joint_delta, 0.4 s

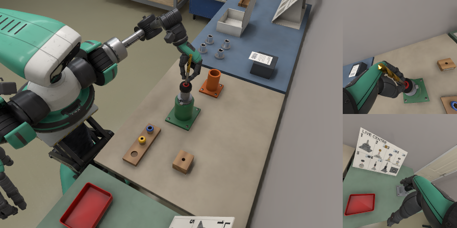R joints 156 63 -88 105 -86 114 -122, 414 -294 1234, 0 0 -100, 93 -36 0, 96, tips 15 -12 123, 21 106 124, 4 106 125, -13 107 122, -28 104 102. L joints 146 80 -95 113 92 -97 61, 460 331 1115, -3 -24 -97, -91 -40 13, 4, tips 15 -37 124, 25 -56 125, 6 -55 125, -10 -41 61, -22 -40 55. Torso joints 171. Base. Camera 796 -253 1708, -36 52 -78, 81 59 1

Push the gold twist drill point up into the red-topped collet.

L499512502521488509505496t501495498i499504499m500500500r500500500l500500500 B500500500
